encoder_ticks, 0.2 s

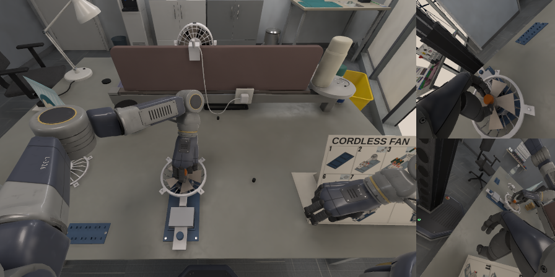R joints 103 82 -95 114 117 -82 -82, 270 -303 133, 0 0 -100, 0 100 0, 34, tips 15 22 125, 24 71 125, 6 71 125, -10 40 66, -21 39 60. L joints 12 84 -98 61 114 -108 -136, 434 82 97, -1 -1 -100, 99 -13 -1, 25, tips 15 -27 124, 24 -67 125, 6 -67 125, -10 -43 56, -22 -42 51. Torso joints 514. Base. Head 0 48. Camera 112 -1 623, 67 0 -74, 0 -100 0
3223,2977,971,3348,3379,1111,1119,34,15,22,125,24,71,125,6,71,125,-10,40,66,-21,39,60,2188,3004,933,2745,3347,824,499,25,15,-27,124,24,-67,125,6,-67,125,-10,-43,56,-22,-42,51,514,0,0,2048,2048,2593

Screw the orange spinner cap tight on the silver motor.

3223,2977,971,3348,3379,1111,1119,34,15,23,124,24,71,125,6,71,125,-10,40,66,-21,39,59,2192,3004,934,2749,3347,828,507,27,15,-27,124,24,-67,125,6,-68,125,-11,-42,56,-22,-41,51,513,0,0,2048,2046,2593
